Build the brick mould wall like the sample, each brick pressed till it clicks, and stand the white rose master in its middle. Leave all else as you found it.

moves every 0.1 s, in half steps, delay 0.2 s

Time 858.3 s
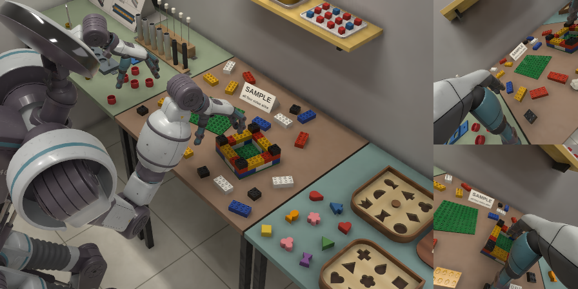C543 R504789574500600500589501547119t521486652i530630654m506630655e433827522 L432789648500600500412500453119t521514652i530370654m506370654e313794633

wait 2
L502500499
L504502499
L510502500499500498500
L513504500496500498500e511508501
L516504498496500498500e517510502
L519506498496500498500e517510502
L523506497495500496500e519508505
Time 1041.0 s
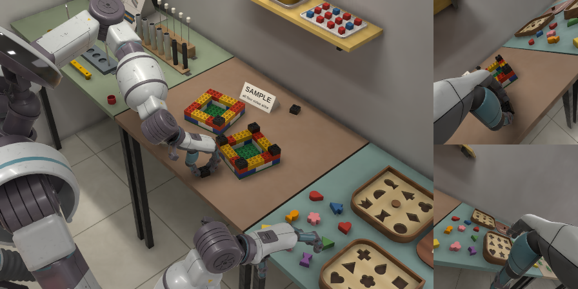C543 R546775444534593513587463533119t521486652i530630654m506630654e446825399 L492815558505600502409505459026t522465653i529418654m506419654e414723644

L494436548500490500500e457460520
L485456585500482500500e431470535
L480478606500478500500e421488538
L478492613500478500500e418498535
L481500613501478502500e418498535
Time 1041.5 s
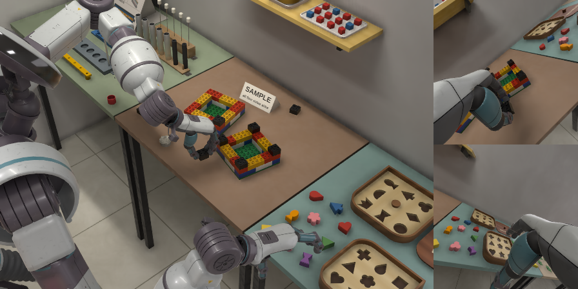C543 R546775444534593513587463533119t521486652i530630654m506630654e445825399 L490801570505600503413506451026t522465653i529419654m505419654e400715650

L480502611501476502500e424506528
L481500613503476500500e422508527
Re502498499 L481498613502476499500e426502522
L480502611502476499500e433500518
Re504502499 L481502610502478499500e435504514
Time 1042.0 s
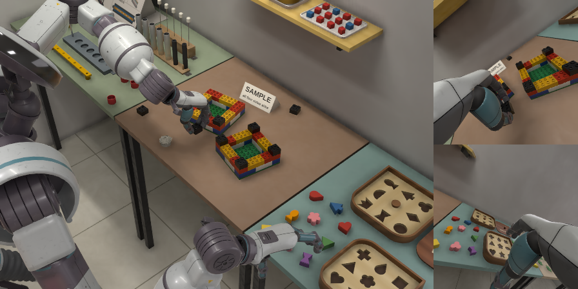C543 R546775444534593513587463533119t521486652i530630654m506630654e445825399 L485801601504600504426506433026t522465653i529419654m505419654e379716658

L484498598503480500500e447504510
L485500582501482502500e462504506
L489512554501488502500e474510505
L496512528e491506502
L500508510502498499500
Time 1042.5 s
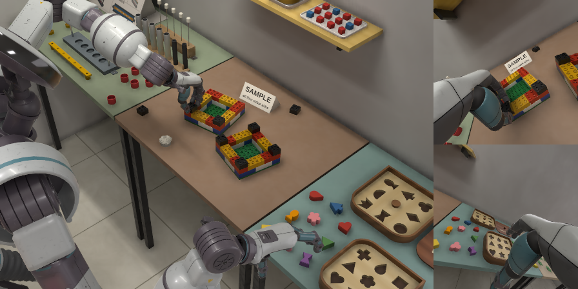C543 R546775444534593513587463533119t521486652i530630654m506630654e446826399 L481801625503600505438506422026t522465653i529419654m505419654e367717660

hold
hold
hold
L499504498500502500500
L498506497
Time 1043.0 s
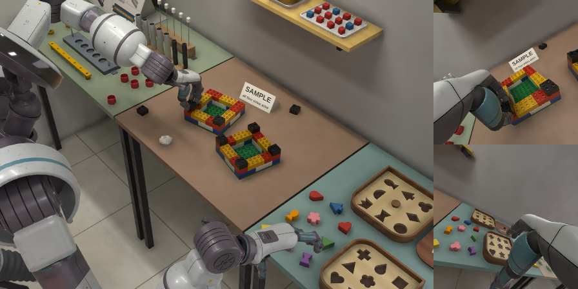C543 R546775444534593513587463533119t521486652i530630654m506630654e446826399 L481803628503600506440507420026t522465653i529419654m505419654e366717661

L498506497500502500500
L499506498
L500504500
L501502502
L500502500
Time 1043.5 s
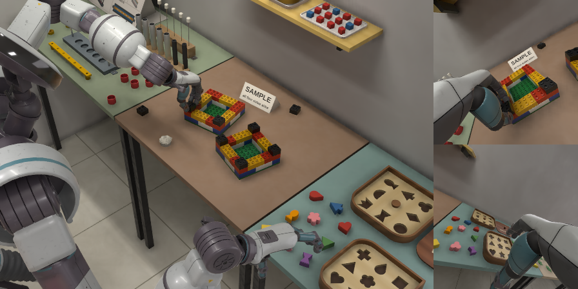C543 R546775444534593513587463533119t521486652i530630654m506630654e446826399 L480804628503600506439507421026t522465653i529419654m505419654e365718661

L499502498
L502502499
L503502500
L501502502
L497504502
L498512501
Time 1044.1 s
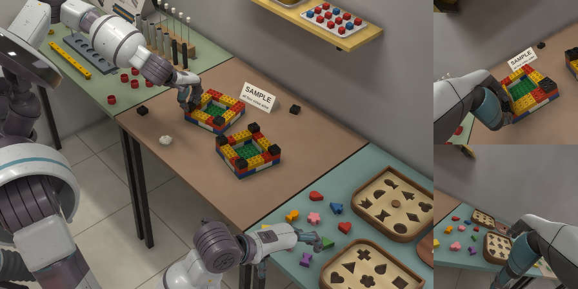C543 R546775444534593513587463533119t521486652i530630654m506630654e446826399 L480804628503600506439506421026t521465653i529419654m505419654e366718661

L500520500
L500532500
L500538500
L498538501
hold
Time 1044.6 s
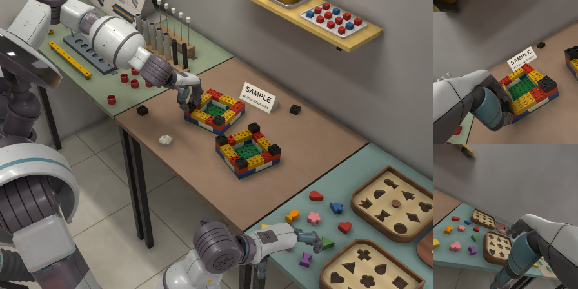C543 R545775444534593513587463533119t521486652i530630654m506630654e446826399 L480805628504600506439507421025t521464652i529418654m505419654e366720661

L500538503
hold
L500536503t502480495i500513497m501507498
L500522503t501493498i500504499m500503499e504498499
L500510500t500501500i500499500m500499500e504492499
Re497498500 L501506502
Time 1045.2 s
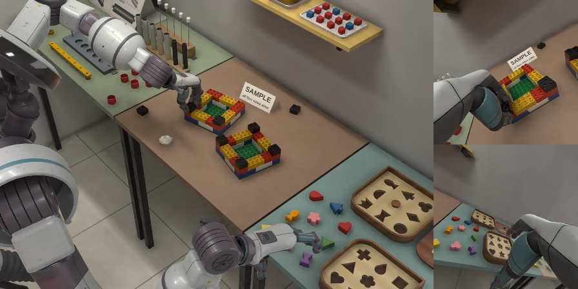C543 R545775444534593513587463533119t521486652i530630654m506630654e446826399 L480805628505600506439508421026t521464652i529418654m506418654e366719661

L500504500i500499500m500499500
L500502500t501500500i500499500m500499500
L498500501t500502500i500497500m500497500
L498492501t500506500i500495500m500494500
L498480501t500506500i501494500
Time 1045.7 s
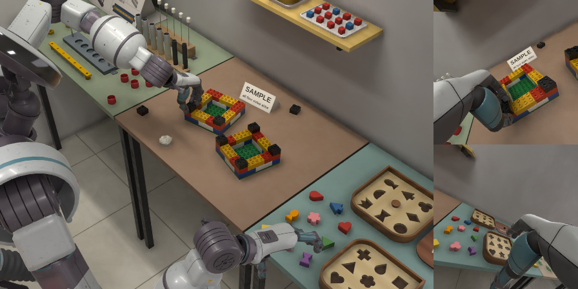C543 R546775444534593513587463533119t521486652i530630654m506630654e446825399 L480805628504600506439507421030t521467653i529416654m505416654e366718661

L490462503i501497500m500497500
L474454505498502501500
L440472513495506504500
L410500521494508505500
L394522526494508505500
